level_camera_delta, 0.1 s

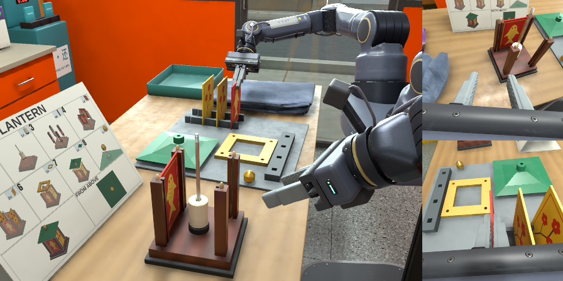R 80 433 1268, -26 57 -78, -95 0 32, 3. L 96 312 470, -64 62 46, 59 0 81, 44. Base. Camera 582, 0 45 89, 100 1 0

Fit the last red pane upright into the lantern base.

R501496500500500500497 B500500500
